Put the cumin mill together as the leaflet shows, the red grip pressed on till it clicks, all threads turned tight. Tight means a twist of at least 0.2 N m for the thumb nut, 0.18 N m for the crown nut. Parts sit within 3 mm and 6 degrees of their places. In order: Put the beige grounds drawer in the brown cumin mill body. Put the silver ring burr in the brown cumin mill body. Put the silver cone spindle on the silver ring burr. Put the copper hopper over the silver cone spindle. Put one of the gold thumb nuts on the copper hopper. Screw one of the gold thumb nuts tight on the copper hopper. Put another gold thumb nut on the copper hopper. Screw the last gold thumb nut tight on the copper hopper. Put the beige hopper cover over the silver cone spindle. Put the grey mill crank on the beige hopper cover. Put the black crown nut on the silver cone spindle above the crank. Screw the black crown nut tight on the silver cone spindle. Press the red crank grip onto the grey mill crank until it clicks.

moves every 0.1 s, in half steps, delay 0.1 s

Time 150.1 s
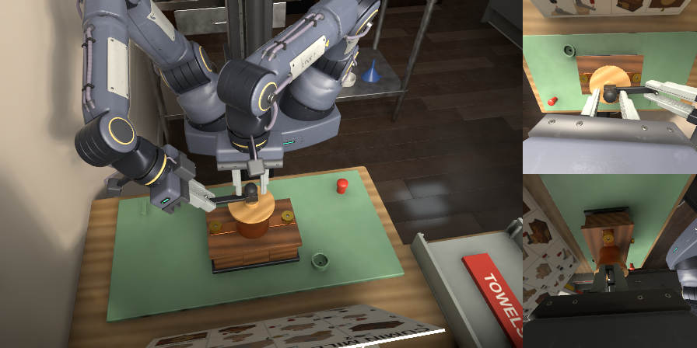C548 R477647363559580512481500598013e431571428 L496642367500600500401500485036e541581431

L501498504
L501498504
hold
L503498503500504500500
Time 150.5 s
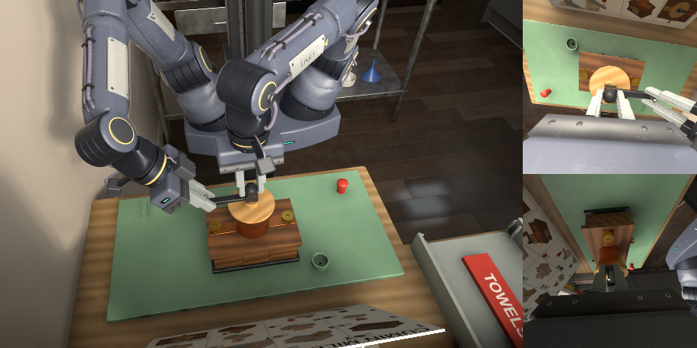C548 R477647363559580512481500598013e431571429 L495642366500600500403500477025e540581431

L503498503500524500500
L503498503500542500500
L503498503500532500500
hold
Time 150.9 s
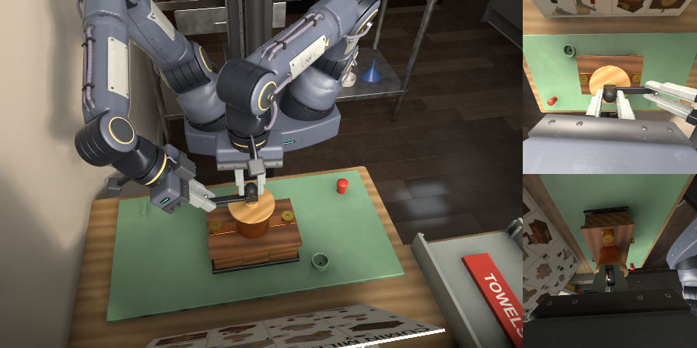C548 R477647363559580512482499598013e431571429 L495642367500600500400500495025e541581431

hold
R500498502498498500523 L502498502500502500512
hold
R501498504500500500500
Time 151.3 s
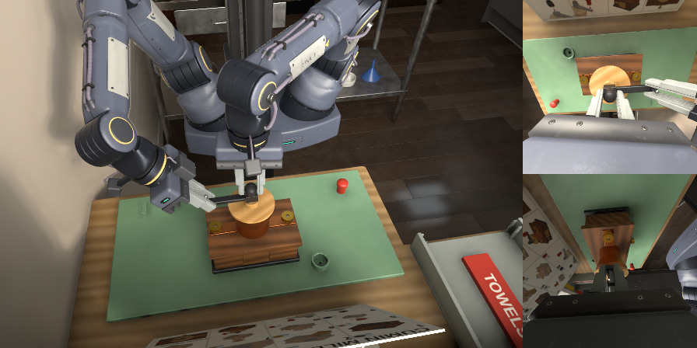C548 R477647363559580512481500598013e431571428 L495642367500600500400500498024e541582431

hold
hold
R502498502
hold
